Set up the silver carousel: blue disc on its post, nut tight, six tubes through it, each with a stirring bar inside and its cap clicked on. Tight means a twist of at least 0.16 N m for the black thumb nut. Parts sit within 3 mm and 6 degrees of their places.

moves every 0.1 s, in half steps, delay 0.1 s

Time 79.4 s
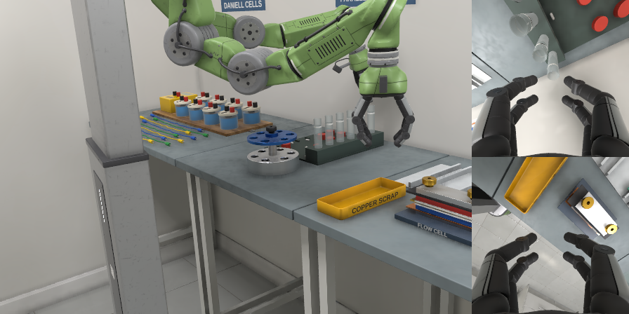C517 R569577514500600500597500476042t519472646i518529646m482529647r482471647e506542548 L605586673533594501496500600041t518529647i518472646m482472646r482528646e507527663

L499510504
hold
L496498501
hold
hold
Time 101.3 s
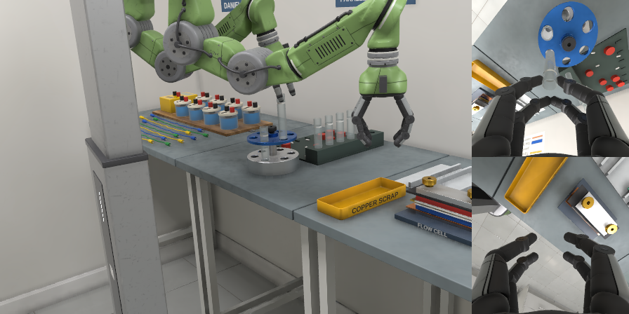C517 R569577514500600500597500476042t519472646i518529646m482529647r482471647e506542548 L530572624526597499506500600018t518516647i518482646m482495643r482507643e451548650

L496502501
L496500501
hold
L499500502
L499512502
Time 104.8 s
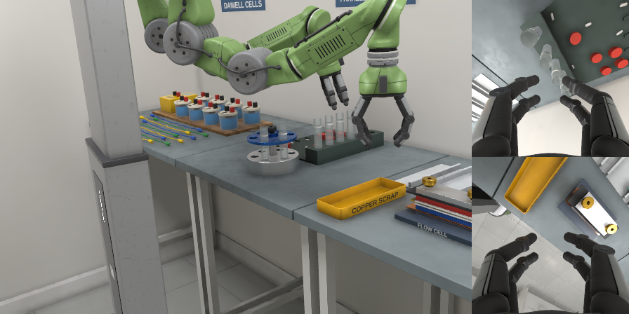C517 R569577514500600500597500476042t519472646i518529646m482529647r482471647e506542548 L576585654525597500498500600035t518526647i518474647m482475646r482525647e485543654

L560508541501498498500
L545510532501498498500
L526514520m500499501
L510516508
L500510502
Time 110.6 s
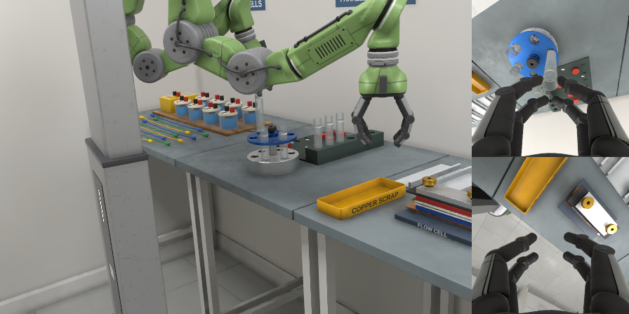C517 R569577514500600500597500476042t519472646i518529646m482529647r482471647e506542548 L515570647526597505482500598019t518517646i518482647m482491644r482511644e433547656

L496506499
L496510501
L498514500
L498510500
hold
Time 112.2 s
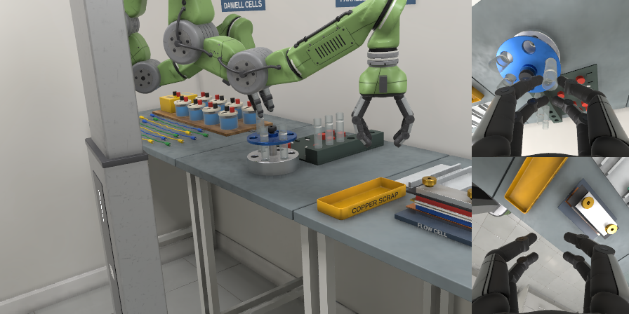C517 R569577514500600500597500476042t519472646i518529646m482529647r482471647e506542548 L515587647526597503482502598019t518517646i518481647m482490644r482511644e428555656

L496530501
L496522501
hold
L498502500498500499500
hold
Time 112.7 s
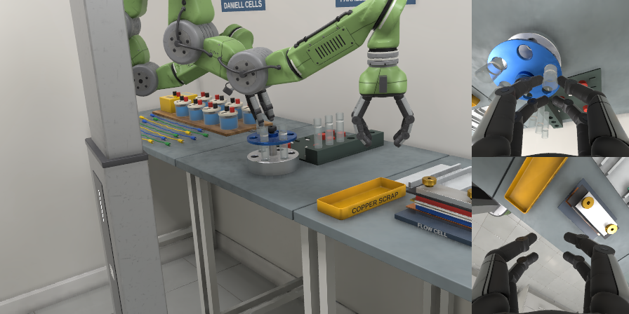C517 R569577514500600500597500476042t519472646i518529646m482529647r482471647e506542548 L515593647526597502482502598019t518517646i518482647m482490644r482511644e426557656

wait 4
Lt500497499i500504499
L497500503500498500500t500501500i500501500
L497500503500496500500i500499500m500499500r500501500
L496498501t500501500i500498500m500498500r500502500
L498486500t500502500i500498500m500497500r500503500
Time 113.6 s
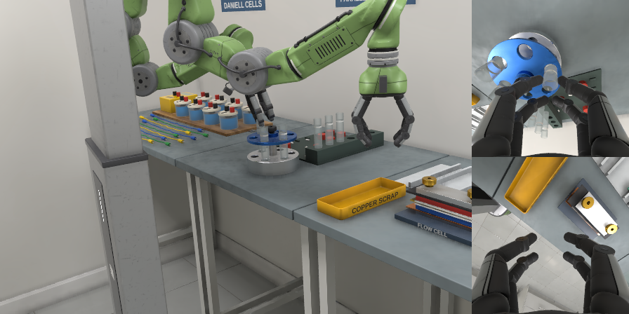C517 R569577514500600500597500476042t519472646i518529646m482529647r482471647e506542548 L515593647526597502481503598022t518519647i518480647m482490644r482511644e426557656

L500474502t500503500i500497500m500496500r500504500
L515466502t500506500i500494500m500489501r500510501
L534468506i500496500m500489502r500510502
L560474508502502500500m500491502r500509502
L579484511m500495501
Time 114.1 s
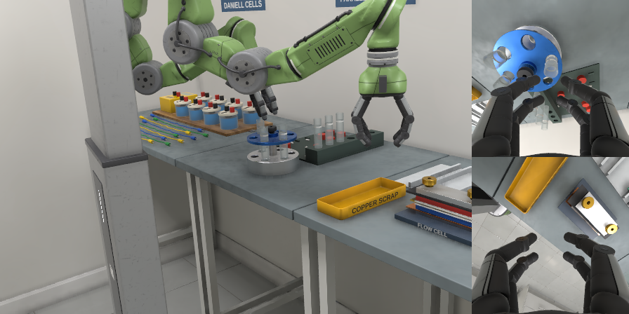C517 R569577514500600500597500476042t519472646i518529646m482529647r482471647e506542548 L520586648526597502481503598034t518525647i518475647m482479646r482521646e435555655

L596490511502502500500m500497501
L602494514500502500500
L607496515500502500500r500501500
L605496515502504500500m500499500
L602498514
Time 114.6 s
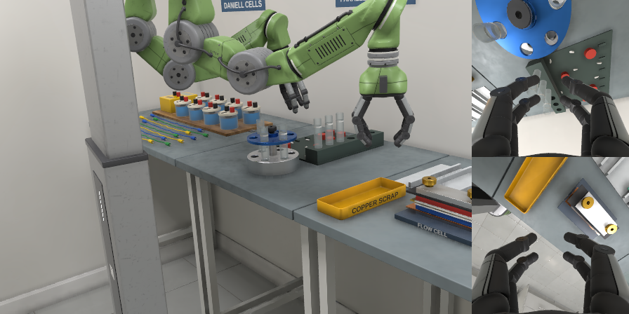C517 R569577514500600500597500476042t519472646i518529646m482529647r482471647e506542548 L544585651525597503483502598034t518525647i518475647m482475647r482525647e457553654

L600500512
L592504512501502498500
L579506511
L564508509500502498500
L549510506499502496500
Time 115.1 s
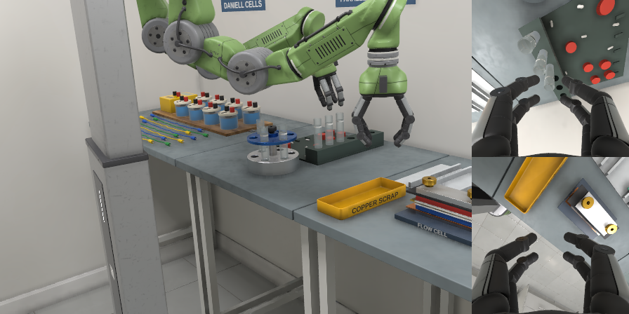C517 R569577514500600500597500476042t519472646i518529646m482529647r482471647e506542548 L571586654524597504485500599034t518525647i518475647m482475647r482525647e483546654

L530514503
L513516501501502498500
hold
hold
L496500501
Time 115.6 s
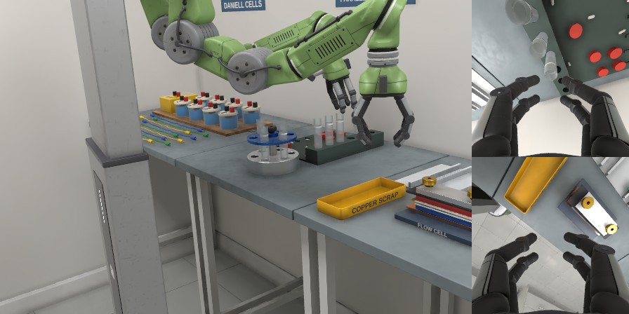C517 R569577514500600500597500476042t519472646i518529646m482529647r482471647e506542548 L577589655525597504486500599034t518525647i518475647m482475647r482525647e486545654

hold
hold
hold
Lt500504500i500496500m500496500r500504500
hold
Lm500497500
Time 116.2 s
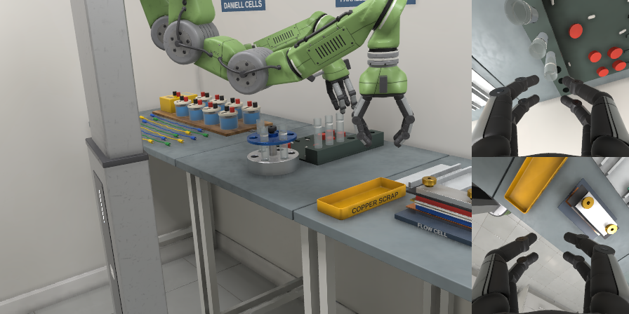C517 R569577514500600500597500476042t519472646i518529646m482529647r482471647e506542548 L577589655526597504486500599040t518528647i518472647m482472647r482528647e486545654

hold
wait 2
L496512501t500494500i500507499m500506500r500494500
L497524503t500488500i500513499m500512500r500489500
L496526501t500488500i500513500m500512500r500488500
L499520502t500497499i500502499m500502499r500497499
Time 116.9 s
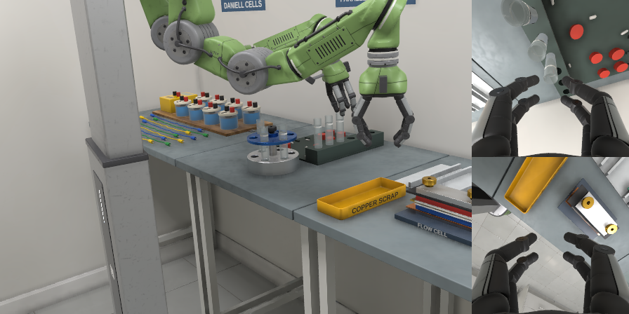C517 R569577514500600500597500476042t519472646i518529646m482529647r482471647e506542548 L577592655526597504486500599025t518520647i518479647m482478647r482522647e485546654

L496514501t500495498i500507497m500507497r500493497
L496508501t500491497i500513495m500512496r500488496
Lt500489496i500517494m500516494r500485494
L498500500498502500500m500511496r500489496
L498500500498504500500t500489496m500506498r500494498
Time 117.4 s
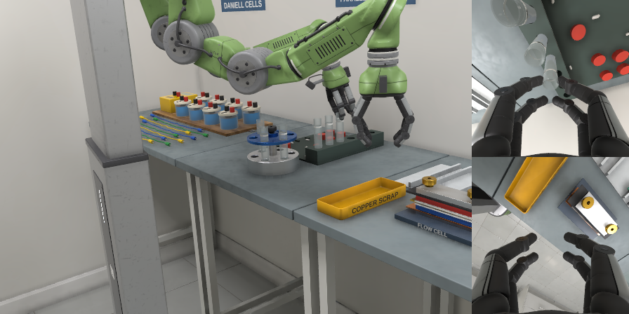C517 R569577514500600500597500476042t519472646i518529646m482529647r482471647e506542548 L577595655526597504486500599018t518517646i518483645m482493642r482507642e485547654

L496498501
L496488501
L496472501
L499454502
L498442500
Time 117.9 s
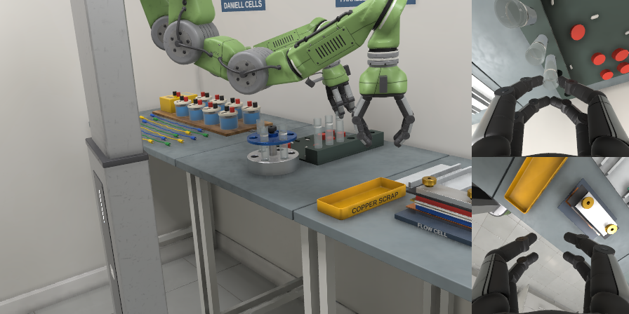C517 R569577514500600500597500476042t519472646i518529646m482529647r482471647e506542548 L577591655525597503488500599018t518517646i518483646m482494642r482507642e485545654

L498426500
L496414501
L490404500e512458499
L481400499
L466400496
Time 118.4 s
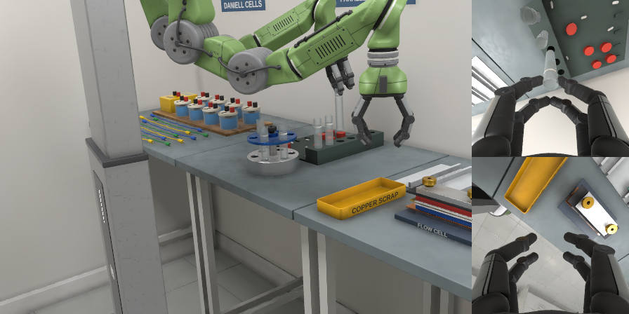C517 R569577514499600500597501476042t519472646i518529646m482529647r482471647e506542548 L576570655526597503488500599018t518517646i518483646m482494642r482507642e488537654

L449408494
L428430491
L408454488
L398486486e414498495
L396512487e406512496
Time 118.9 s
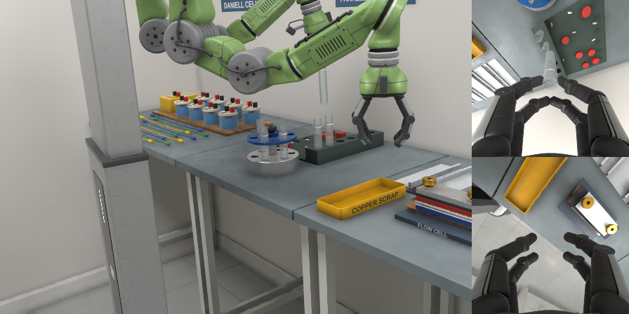C517 R569577514499600500597501476042t519472646i518529646m482529647r482471647e506542548 L560552652527596503488501599018t518517646i518483646m482494642r482507642e475533653

L398534488e409528498
L406544488500498502500e411534499
L421548489
L432546492
L447544493
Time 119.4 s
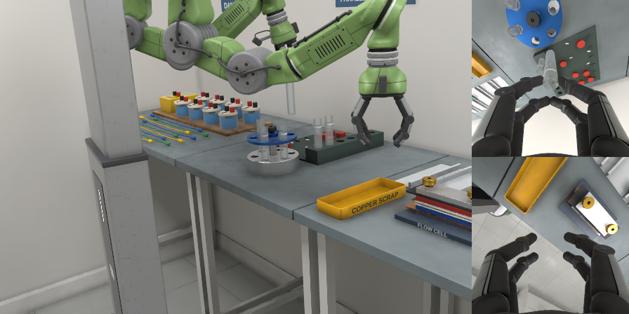C517 R569577514499600500597501476042t519472646i518529646m482529647r482471647e506542548 L536561649527596503487500599018t518517646i518483646m482494642r482507642e452542653

L458538496
L475530498
L485522499
hold
L496502501
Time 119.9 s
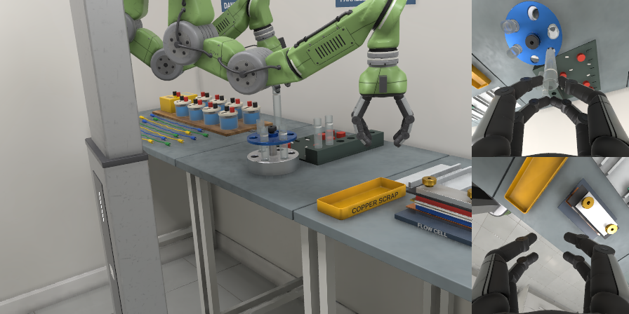C517 R569577514500600500597500476042t519472646i518529646m482529647r482471647e506542548 L529569648526597503487500599018t518517646i518483646m482494642r482507642e446546654

hold
hold
hold
hold
hold
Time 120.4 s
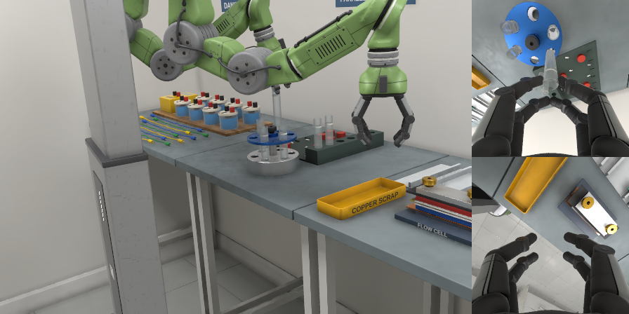C517 R569577514500600500597500476042t519472646i518529646m482529647r482471647e506542548 L529569648526597503487500599018t518517646i518483646m482494642r482507642e446546654

L497504503
L497510503
L497514503
L498516500
hold
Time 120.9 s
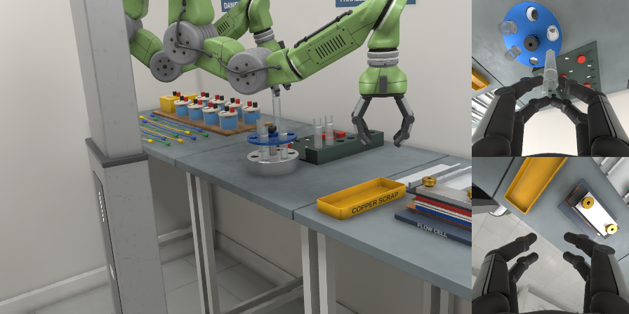C517 R569577514500600500597500476042t519472646i518529646m482529647r482471647e506542548 L529572648526597503487500599018t518517646i518483646m482494642r482507642e445548654

L498502500
hold
hold
L496512501
L496528501
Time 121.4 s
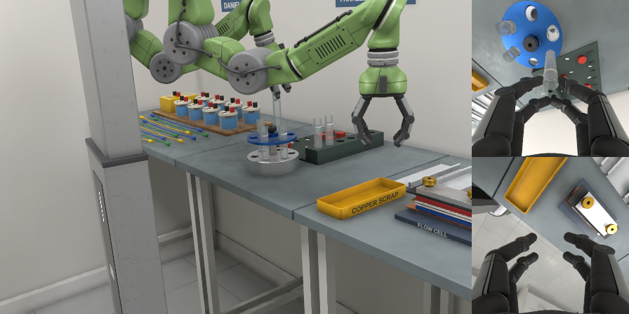C517 R569577514500600500597500476042t519472646i518529646m482529647r482471647e506542548 L529573648526597503487500599018t518517646i518483646m482494642r482507642e445549654

L498542500
L498550500502500500500
L498548500
L498544500
L496540501
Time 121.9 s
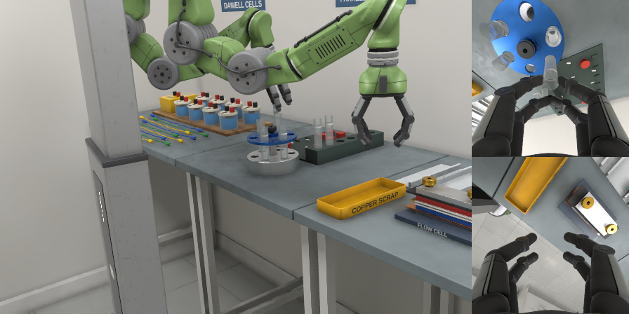C517 R569577514500600500597500476042t519472646i518529646m482529647r482471647e506542548 L529585648526597504487499599018t518517646i518483646m482494642r482507642e442554654

L496538501
L496530501500500500500
L498522500
L498512500
hold
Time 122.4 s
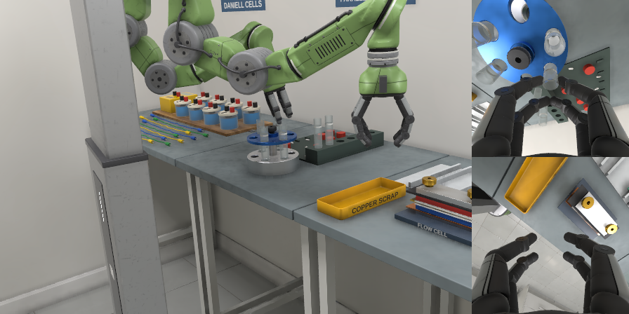C517 R569577514500600500597500476042t519472646i518529646m482529647r482471647e506542548 L529593648525597504487499599018t518517646i518483646m482494642r482507642e440556654

hold
Lt500491497i500512497m500503499r500497499
L497500503500498500500t500497499i500504499m500501500r500499500
L497500503500496500500t500501500i500499500m500499500r500501500
L496498501t500501500m500499500r500501500
L498488500t500502500i500499500m500498500r500502500
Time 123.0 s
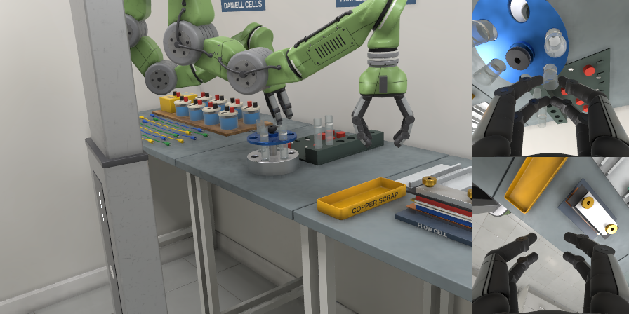C517 R569577514500600500597500476042t519472646i518529646m482529647r482471647e506542548 L529593648525597505485499599021t518519646i518481646m482493643r482508643e440556654

L500474502t500502500i500498500m500497500r500503500
L515466501500502500500t500506500i500494500m500491501r500509501
L531468501500504500500i500494500m500487502r500512502
L558478502500508498500i500496500m500488503r500512503
L577488502500510498500m500491502r500509502
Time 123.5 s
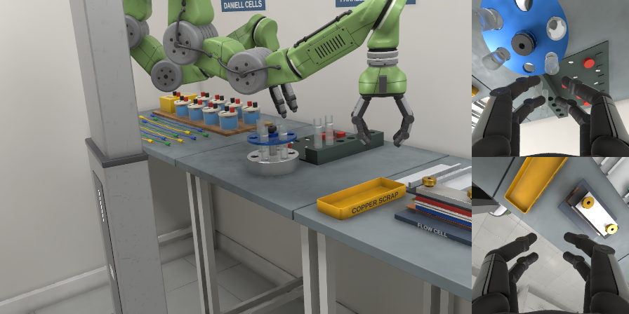C517 R569577514500600500597500476042t519472646i518529646m482529647r482471647e506542548 L536587648525597504489499599033t518525646i518475646m482480645r482519645e449554654

L591492502500512500500m500495502r500506502
L597496501498512500500m500497501
L591498500498512499500
L579502501500514498500m500499500
L560504502500512498500
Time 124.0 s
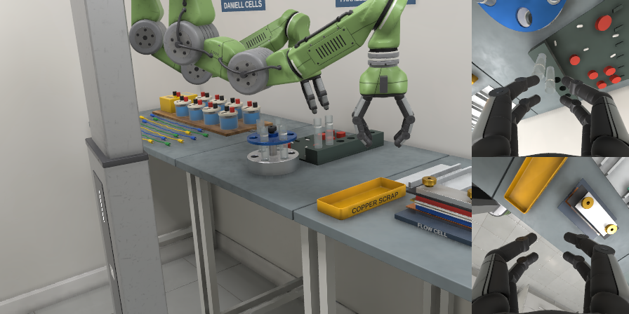C517 R569577514500600500597500476042t519472646i518529646m482529647r482471647e506542548 L558586648525597500498500600034t518525646i518475646m482475646r482525646e467550653

L546506501500510498500
L527510501499506496500
L513512501499504496500
L502510501
hold
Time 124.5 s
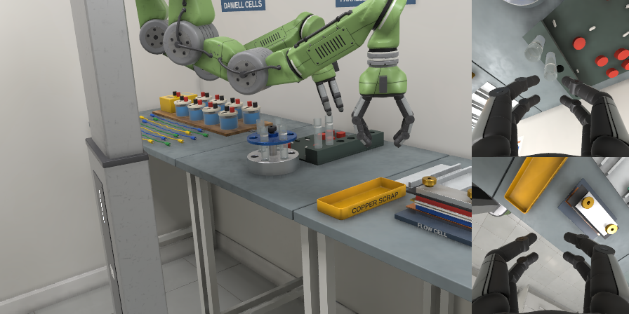C517 R569577514500600500597500476042t519472646i518529646m482529647r482471647e506542548 L568589648526597498505500600034t518525646i518475646m482475646r482525646e477548653

hold
hold
Lt500504500i500496500m500496500r500504500
hold
hold
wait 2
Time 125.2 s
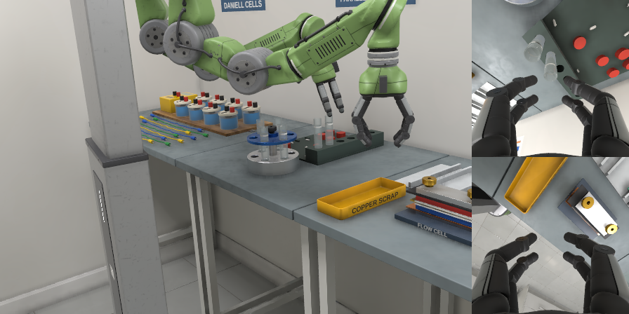C517 R569577514500600500597500476042t519472646i518529646m482529647r482471647e506542548 L568589648526596498505500600042t518529646i518471646m482471646r482529647e477548653

hold
L498512500t500495500i500505500m500505500r500494500
L498524500t500489500i500510500m500511500r500489500
L496526501t500489500i500511500m500512500r500488500
L496520501500500500500t500490500i500511500m500511500r500490500
L496512501t500497499i500504499m500505498r500495498
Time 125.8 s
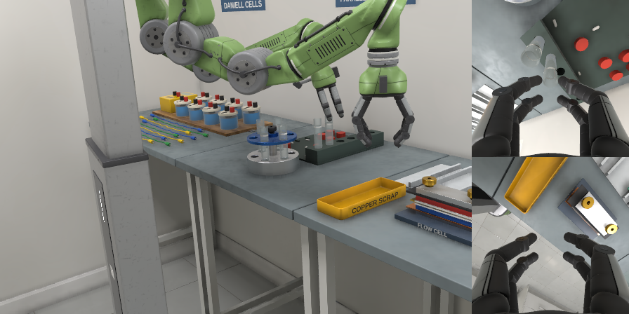C517 R569577514500600500597500476042t519472646i518529646m482529647r482471647e506542548 L568594648526597499505500600021t518518647i518481647m482483647r482517647e476550653

L498506500t500494497i500509496m500508496r500491496
Lt500490495i500515493m500512494r500487494
L496502501500502500500i500515495m500511496
L496502501500504500500t500490496r500493497
L498498500t500490497r500496499
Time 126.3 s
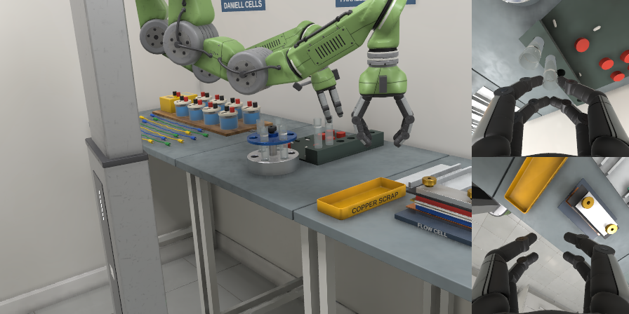C517 R569577514500600500597500476042t519472646i518529646m482529647r482471647e506542548 L568595648526597498507500600018t518517645i518482645m482493642r482506642e476550653

L498488500500502500500i500515495
L496472501
L496452501
L498438500
L498424500500504500500
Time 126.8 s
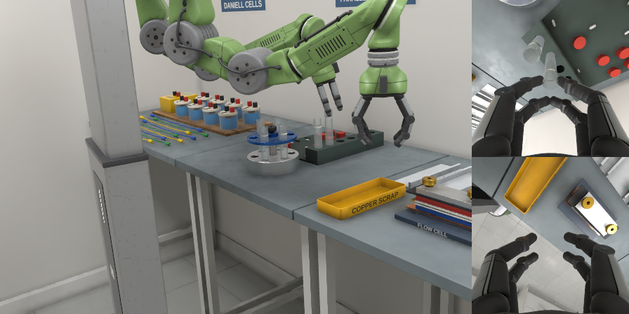C517 R569577514500600500597500476042t519472646i518529646m482529647r482471647e506542548 L568586648526597498507500600018t518517646i518482646m482493642r482506642e477547653

L496412499500508500500
L487402497500518500500
L476396494500526500500e507448502
L461400491500530500500e494444501
L445408487500530502500
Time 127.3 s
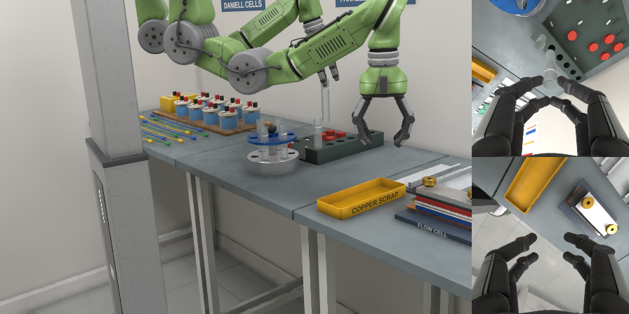C517 R569577514500600500597500476042t519472646i518529646m482529647r482471647e506542548 L563561646526596494525500597018t518517646i518482646m482493642r482506642e478536653

L423424482500532502500
L408442478499532502500
L397470474499532502500
L392490473500532502500
L390510474500532502500
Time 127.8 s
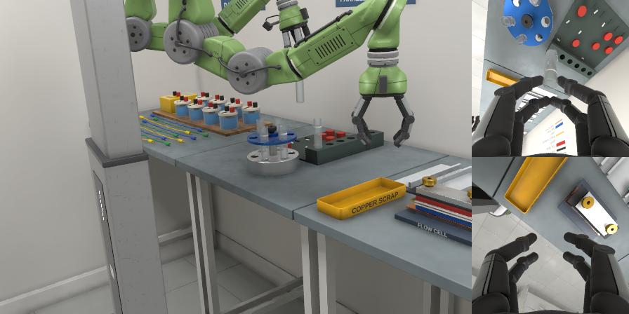C517 R569577514500600500597501476042t519472646i518529646m482529647r482471647e506542548 L540549639523596487551500586018t518517646i518482646m482493642r482506642e461531653

L393524475500532502500
L397538476500532502500e411528506
L403546477500532502500
L415552480499532504500
L430552484499530504500
